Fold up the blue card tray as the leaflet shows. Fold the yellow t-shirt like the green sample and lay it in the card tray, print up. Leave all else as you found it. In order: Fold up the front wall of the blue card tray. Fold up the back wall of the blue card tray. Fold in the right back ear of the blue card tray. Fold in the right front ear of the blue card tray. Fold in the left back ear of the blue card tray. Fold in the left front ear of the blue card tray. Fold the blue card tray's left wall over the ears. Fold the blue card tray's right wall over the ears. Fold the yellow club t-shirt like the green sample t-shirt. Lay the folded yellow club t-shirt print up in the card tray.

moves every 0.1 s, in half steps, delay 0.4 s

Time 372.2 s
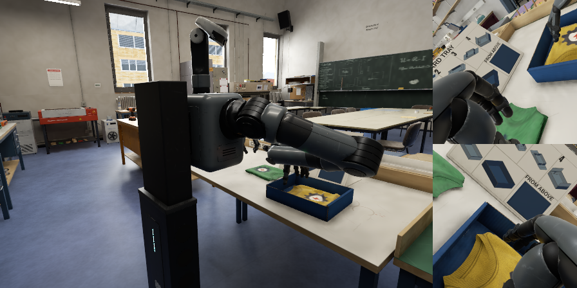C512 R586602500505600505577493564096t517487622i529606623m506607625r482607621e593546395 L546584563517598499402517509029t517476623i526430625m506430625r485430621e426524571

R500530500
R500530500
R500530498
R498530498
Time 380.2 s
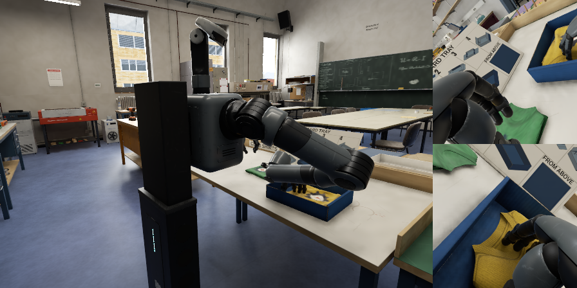C512 R584621501505600504577494563091t516494623i528599625m506604624r482607619e589556398 L546584563517598499402517509029t517476623i526430625m506430625r485430621e426525571

Rm500497501
Rr500498500
R500502500r500498500
Rm500497501
hold
Rm500497500
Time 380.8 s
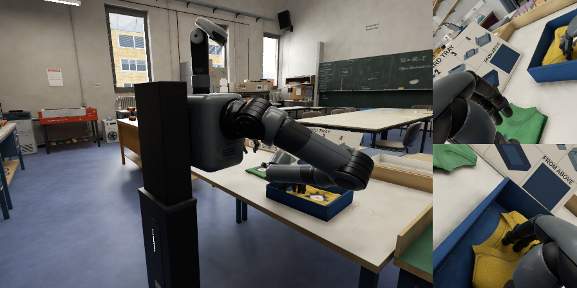C512 R585621501505600504577494564090t516494623i528599625m506602625r483599621e589556398 L546584563517598499402517509029t517476623i526430625m506430625r485430621e426525571

Rm500497500
R500502498498500502500m500497500
R498502496m500497500
R493502495498500502500
R491504493
R493504493498500504500e504492500
R493502493r500500501e504490500
R493502493498500502500r500501500e500498498
R493502495
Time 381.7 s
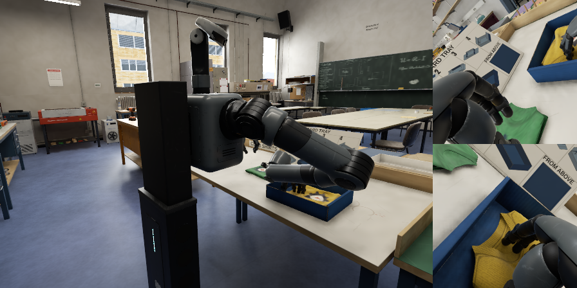C512 R584621500504600503577494564089t516494623i528599625m506600624r483599621e589556398 L546584563517598499402517509029t517476623i526430625m506430625r485430621e426525571

R498498496r500499500
R500492498
R500484502m500497501
R500472502500500500500
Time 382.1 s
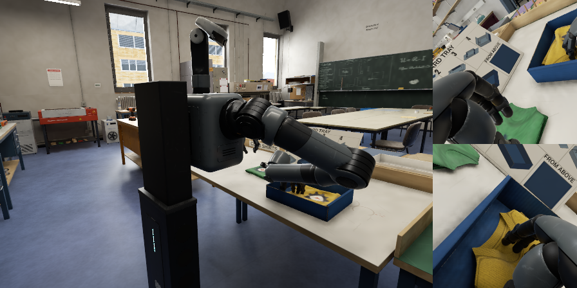C512 R583621499503600503577496564089t516494623i528599625m506600624r483600621e589555397 L546584563517598499402517509029t517476623i526430625m506430625r485430621e426525571

R502460502502500498500m500501500
R504450502m500502500
R502442500
R502438502502500498500m500502500e512470499
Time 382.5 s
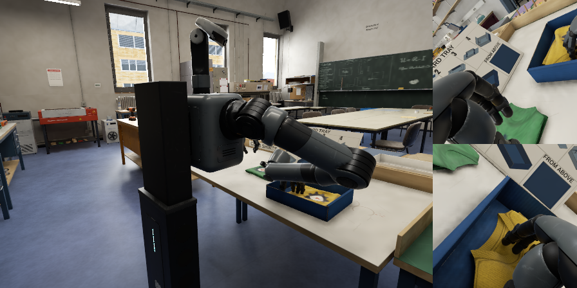C512 R582619499503600503577496564088t516494623i528599625m506598625r483599621e590555397 L546584563517598499402517509029t517476623i526430625m506430625r485430621e426525571

R502444502e512470501
R500466502
R500490500
hold
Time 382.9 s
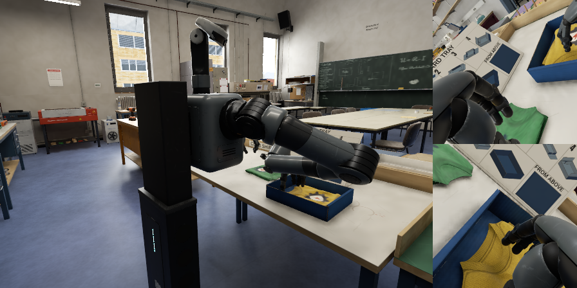C512 R583609499504600504577495563088t516494623i528599625m506599625r483599621e591551396 L546584563517598499402517509029t517476623i526430625m506430625r485430621e426525571

hold
R507514489
R514528478498498502500
R517536474496500504500
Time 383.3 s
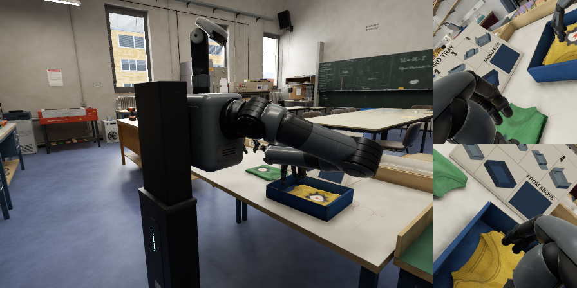C512 R583601499505600504577493563089t516494623i528599625m506600625r483599621e593547396 L546584563517598499402517509029t517476623i526430625m506430625r485430621e426525571

R517536474
R516536476498500502500
R516534478496500504500
R508528485
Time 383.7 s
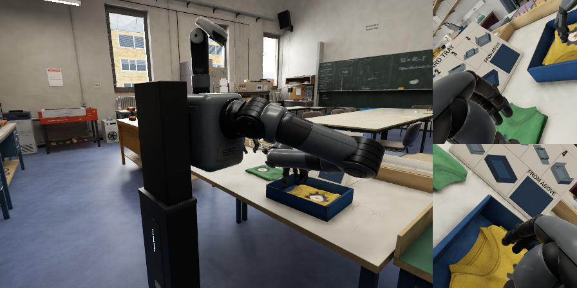C512 R585605496504600503577495564089t516494623i528599625m506600625r483599621e592546394 L546584563517598499402517509029t517476623i526430625m506430625r485430621e426525571

R503522494498500502500
R500520500
R498520500
R498518500
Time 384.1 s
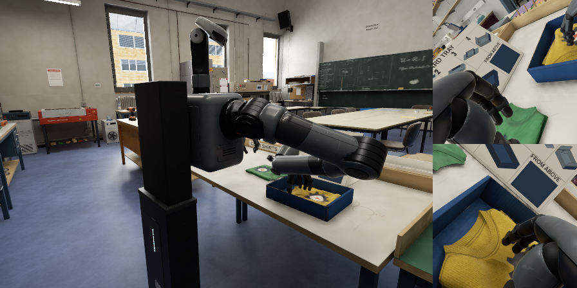C512 R588613491501600501577499564089t516494623i528599625m506600625r483599621e590546389 L546584563517598499402517509029t517476623i526430625m506430625r485430621e426524571

R500516500500500502500
R500514500
R500512500
R500508500
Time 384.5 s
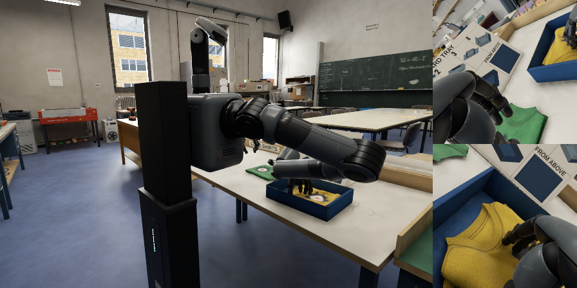C512 R588617491501600500577499564089t516494623i528599625m506600625r483599621e589547389 L546584563517598499402517509029t517476623i526430625m506430625r485430621e426524571

Rr500501500
hold
hold
Rm500500499
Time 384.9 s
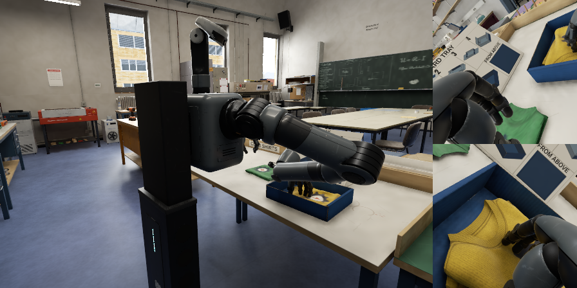C512 R588620491500600501577500564089t516494623i528599625m506600625r483599621e589549389 L546584563517598499402517509029t517476623i526430625m506430625r485430621e426524571

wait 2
R502504502500500498500i500500499
R504504504502500498500e502498504
R506504503502500498500m500500501
R509504505502500498500
R509504507i500501500m500501501
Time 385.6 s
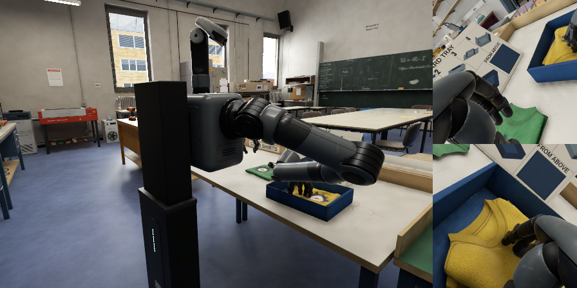C512 R589620491500600501577499564089t516494623i528599625m506600624r483600621e589549389 L546584563517598499402517509029t517476623i526430625m506430625r485430621e426525571

R511504509
R511502509
R509502507m500503500
hold
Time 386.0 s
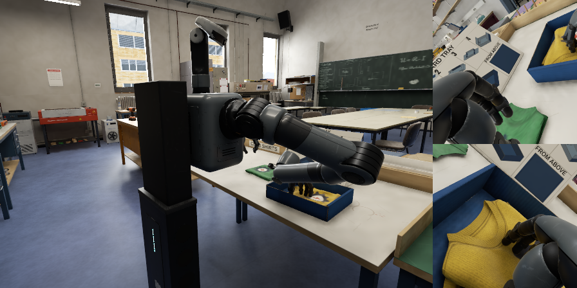C512 R590620492503600502577496564088t516494623i528599624m506598624r483600621e589549390 L546584563517598499402517509029t517476623i526430625m506430625r485430621e426524571

R504504502i500500501
hold
Rm500503501
hold
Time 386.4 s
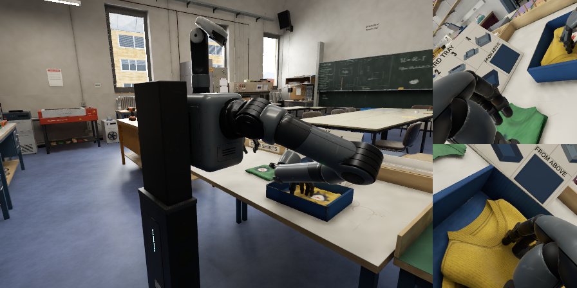C512 R591620494503600503577496564089t516494623i528600624m506599625r483600621e589550391 L546584563517598499402517509029t517476623i526430625m506430625r485430621e426524571

hold
Rm500502500
hold
R502502498500500500500
R500496496503500494500
R493488495509500489500i500499499
R485482495513500487500m500501499
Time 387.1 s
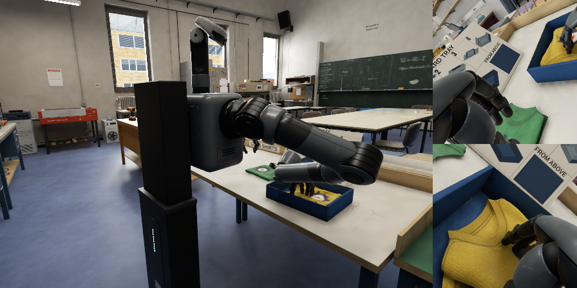C512 R592620494503600503577496564089t516494623i528600625m506600625r483600621e589550391 L546584563517598499402517509029t517476623i526430625m506430625r485430621e426524571

R478482502511500487500m500499499
R470490517i500501500
R467500530502500498500
R471508533e502530536
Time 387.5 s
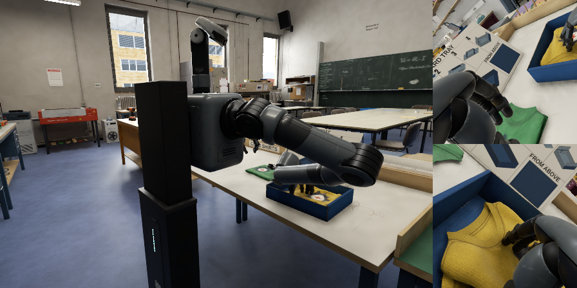C512 R591619493509599507576489564089t516494623i528599625m506601625r483600621e588550389 L546584563517598499402517509029t517476623i526430625m506430625r485430621e426524571

R479512526
R488508515
R495506509
R503504506
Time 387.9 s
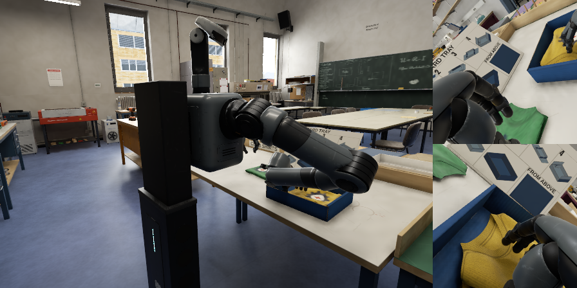C512 R585617498514598511576482563089t516494623i528599625m506600624r483600621e587555391 L546584563517598499402517509029t517476623i526430625m506430625r485430621e426524571

R507502507
R511500509
R511500509
R511500507
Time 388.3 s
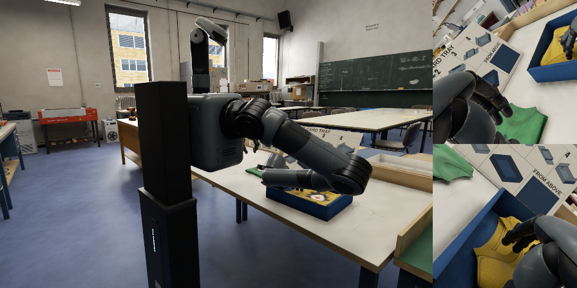C512 R582619501514598511576482563089t516494623i528599625m506600624r483600621e587559396 L546584563517598499402517509029t517476623i526430625m506430625r485430621e426525571

R509498507
R507498505
R502500502
hold
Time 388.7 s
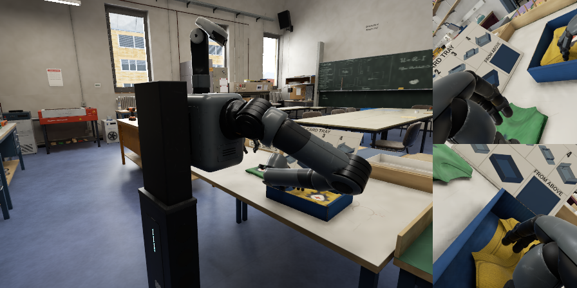C512 R585619503513598511576483563089t516494623i528599625m506600624r483600621e587559397 L546584563517598499402517509029t517476623i526430625m506430625r485430621e426525571

hold
R498496498t500497500i500502500m500502500r500502500 Lt500504500i500496500m500496500r500496500
R498490496t500493498i501506499m500507500r499507500 Lt500510500i501491500m500490500r499490500
R496482496i501506499 Lt500515500i501486500m500486500r499487500
R496474496t501496499 Lt500517500i502484500m500483500r499486500
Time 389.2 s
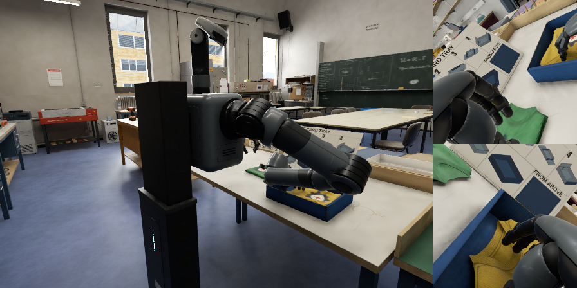C512 R586619503514598511576482563089t516494623i528599625m506600624r483600621e587559398 L546584563517598499402517509029t517476623i526430625m506430625r485430621e426525571

R496464496 Lt500518500i502483500m500483500r498483500
R498452496e512478497 Lt500516500i502483500m500482499r498484499
R502442498e516470498 Lt500517498i501486499m500483499r498481499
R506434497 Lt500512498
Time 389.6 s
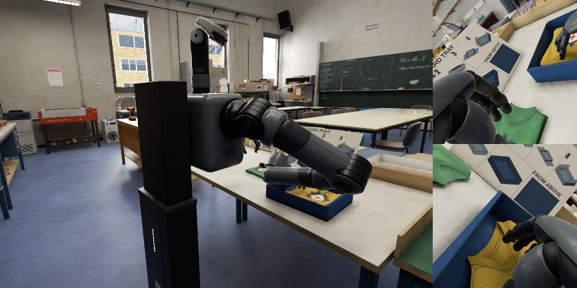C512 R585617503514598511576482563096t516489622i529605624m506606624r482606621e588558397 L546584563517598499402517509047t517485623i526422625m506421625r485422621e426525571

R517430490 Li501494499m500494500
R530432481 Lr500498500
R545452465
R555474452e494424438
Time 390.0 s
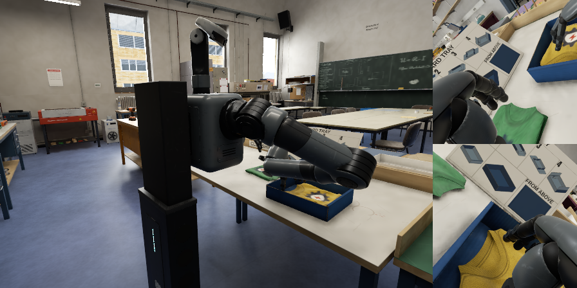C512 R585607502514598511576482563096t517487622i529606623m506607624r482607621e590554396 L546584563517598499402517509090t517506623i528400625m506399624r483400621e426525571

R560486443
R560486443
R558488442
R558488444
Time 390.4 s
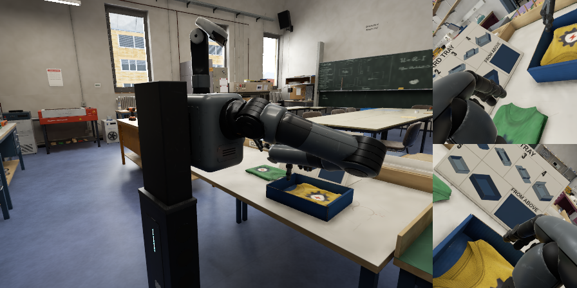C512 R591594498514598511576482563096t517487622i529606623m506607624r482607621e591544390 L546584563517598499402517509096t517513622i529394623m506393624r482393621e426525571

R560488443
R560488443
R560486443
R560486443
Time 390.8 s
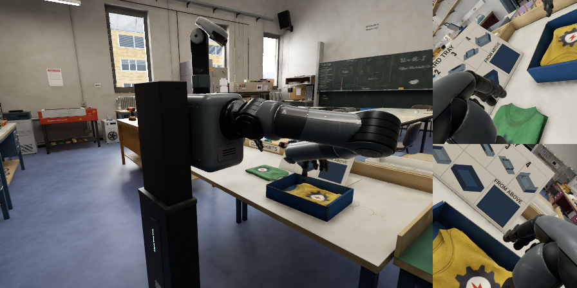C512 R604591486513598511576483563096t517487622i529606623m506607624r482607621e587526377 L546584563517598499402517509096t517513622i529394623m506393624r482393621e426525571

R560488443
R560488443
R560488441
R557488446
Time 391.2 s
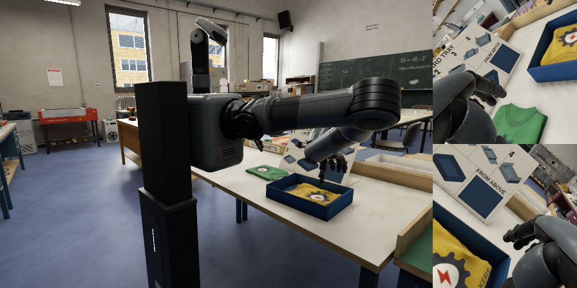C512 R617588474513598511576483563096t517487622i529606623m506607624r482607621e579510370 L546584563517598499402517509096t517513622i529394623m506393624r482393621e426525571

R535492466
R513498489
R502500500
hold
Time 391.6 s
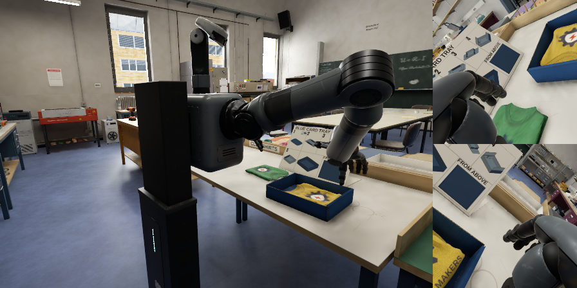C512 R630585461513598511576483563096t517487622i529606623m506607624r482607621e573498369 L546584563517598499402517509096t517513622i529394623m506393624r482393621e426525571

hold
hold
hold
hold
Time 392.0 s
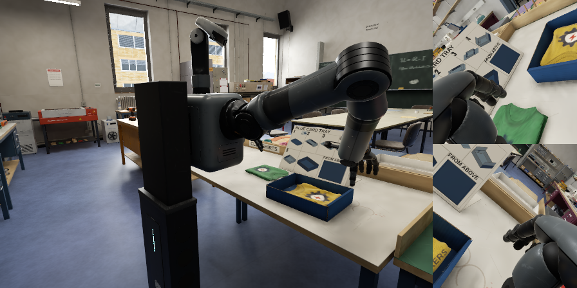C512 R634584457513598511576483563096t517487622i529606623m506607624r482607621e572495369 L546584563517598499402517509096t517513622i529394623m506393624r482393621e426525571

hold
hold
hold
hold
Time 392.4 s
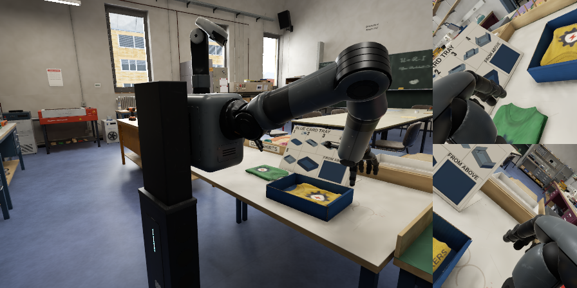C512 R634584457513598511576483563096t517487622i529606623m506607624r482607621e572495369 L546584563517598499402517509096t517513622i529394623m506393624r482393621e426525571

hold
hold
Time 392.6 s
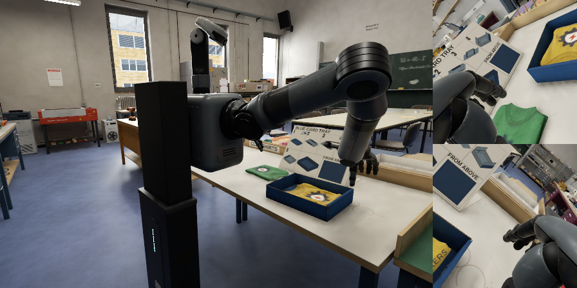C512 R634584457513598511576483563096t517487622i529606623m506607624r482607621e572495369 L546584563517598499402517509096t517513622i529394623m506393624r482393621e426525571

hold
hold
hold
hold
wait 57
done
